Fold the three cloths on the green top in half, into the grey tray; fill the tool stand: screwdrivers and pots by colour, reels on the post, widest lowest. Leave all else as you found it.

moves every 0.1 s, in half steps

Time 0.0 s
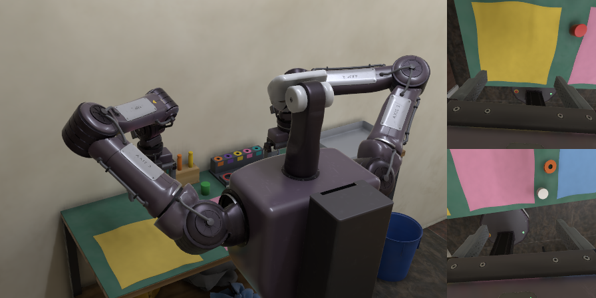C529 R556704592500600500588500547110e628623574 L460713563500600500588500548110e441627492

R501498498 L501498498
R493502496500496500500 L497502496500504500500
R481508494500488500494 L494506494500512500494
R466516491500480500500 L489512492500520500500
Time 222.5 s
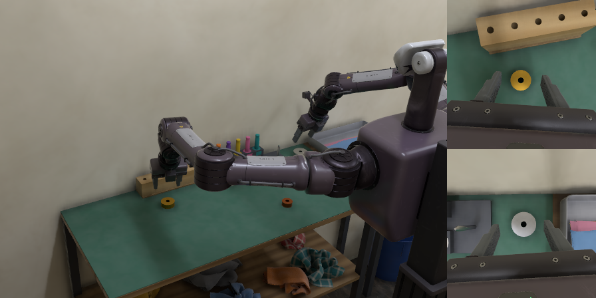C529 R587742710476591534581500559072e668652654 L464743619489591540596500527064e505667524

R500538504e478524502 L501536498
R500538504 L504538500
R500538504 L504538497
R501528503 L503528499
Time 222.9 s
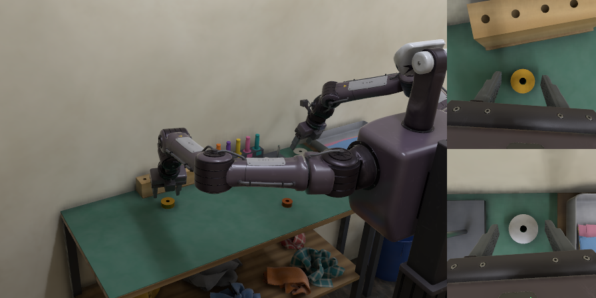C529 R586751711476591535581500559075e665657654 L464751619489591540596500527064e505669525

R502518501 L503516499e500498513
R503508499 L504506497
hold
L503498499
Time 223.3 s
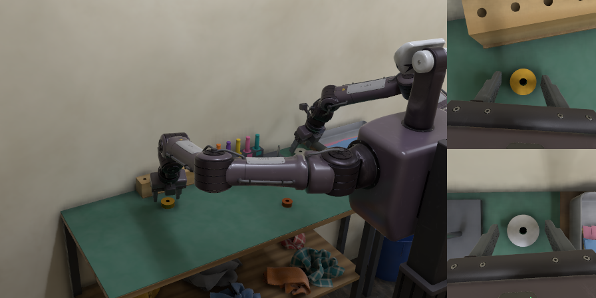C529 R586754711476591535581500559075e664658655 L464754619489591540596500527064e505669526

hold
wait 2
R504498500 L504496500
L506496501
R504498500
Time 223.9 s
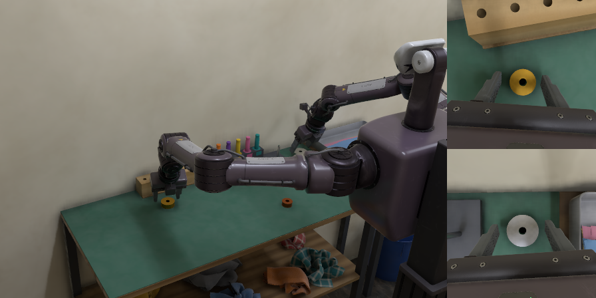C529 R586754711475591535581500559075e664658655 L465754619489591540596500527064e505669526

hold
hold
R503502499 L503500499
R503504499500500500496 L503504499500500500497
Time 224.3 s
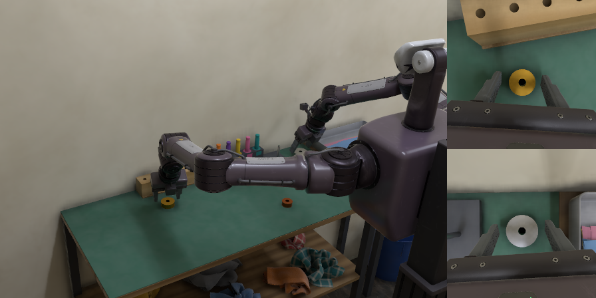C529 R587754712475591535581500559075e664659655 L465754619489591540596500527064e505669526

R504508497 L504506497
R504512497499500502494 L504508497
R503512499 L504510497
R503512499 L504510500
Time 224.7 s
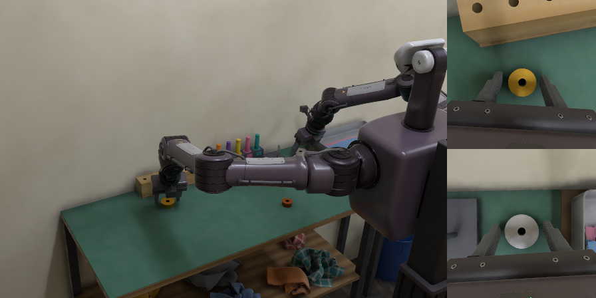C529 R587757712475591534581500559069e664660655 L465757619489591540596500527061e505670526

R503508499 L503508499
R503504499 L503504499
R503502499 L504500497502502501497
L504498497502502501497
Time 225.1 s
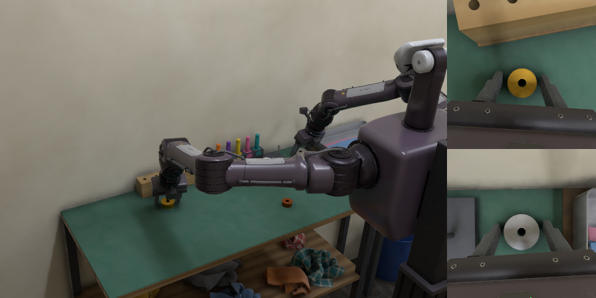C529 R587758712475591534581500559069e664661655 L465758619489591541596500527061e505670526

hold
hold
hold
hold
R503498499500500500495 L503498499499500502495
